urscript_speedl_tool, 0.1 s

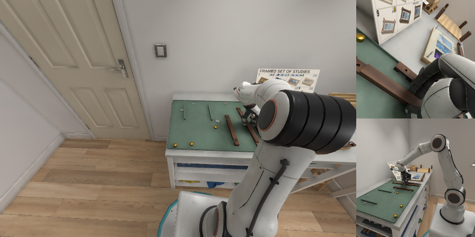R 465 582 531, 0 100 -1, 100 0 3, 20, tips 21 48 176, 33 89 178, 9 89 177, -14 57 90, -30 56 81. Base. Camera 609, 0 71 71, 100 0 0

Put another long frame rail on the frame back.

speedl(in_tool([0.000, 0.000, -0.050, 0.00, 0.00, 0.00]), a=5)
rq_move(246)
set_thumb([0.000, 0.020, -0.016])
set_index([-0.002, -0.010, -0.010])
set_middle([-0.004, -0.003, -0.010])
set_ring([0.000, -0.001, -0.011])
set_little([0.000, 0.000, 0.000])
set_base([0.000, 0.000, 0.00])
